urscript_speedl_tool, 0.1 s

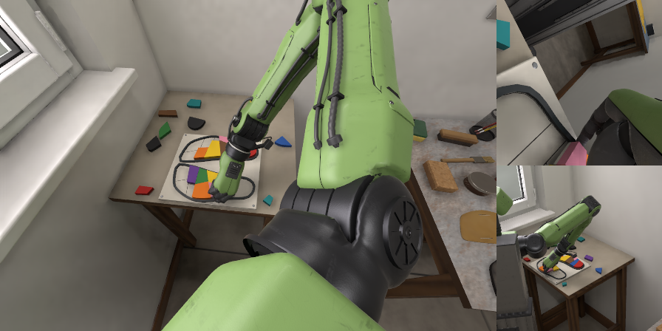R -91 522 272, -54 83 13, -5 13 -99, 23, tips 14 20 124, 15 73 125, 7 44 70, -10 40 63. Base. Head -49 56. Camera 557, 0 82 57, 100 0 0

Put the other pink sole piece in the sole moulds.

speedl(in_tool([0.000, 0.000, 0.000, 0.00, 0.00, 0.00]), a=5)
rq_move(193)
set_thumb([-0.010, -0.020, 0.000])
set_index([0.000, 0.020, -0.002])
set_middle([0.000, 0.000, 0.000])
set_ring([0.000, 0.000, 0.000])
set_base([0.000, 0.000, 0.00])
set_head([0.00, 0.00])
